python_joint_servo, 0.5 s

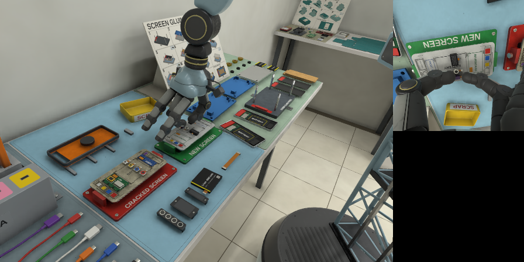R joints 10 50 -2 109 14 19 -64, 677 -112 858, 5 4 -100, 77 64 6, 12, tips 0 -18 158, 30 125 157, 0 17 161, -30 124 157. Torso joints 624. Camera 740 554 1285, -12 -82 -56, -99 7 10
arm.servo_j([0.168, 0.878, -0.040, 1.902, 0.247, 0.327, -1.118])
arm.gripper.move(0.012)
arm.move_thumb(0.000, -0.018, 0.158)
arm.move_index(0.030, 0.125, 0.157)
arm.move_middle(0.000, 0.017, 0.161)
arm.move_ring(-0.030, 0.124, 0.157)
torso.move(0.624)

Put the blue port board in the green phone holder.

arm.servo_j([0.032, 0.897, -0.078, 1.791, 0.223, 0.434, -1.060])
arm.gripper.move(0.013)
arm.move_thumb(0.000, -0.019, 0.158)
arm.move_index(0.030, 0.124, 0.157)
arm.move_middle(0.000, 0.018, 0.161)
arm.move_ring(-0.030, 0.125, 0.157)
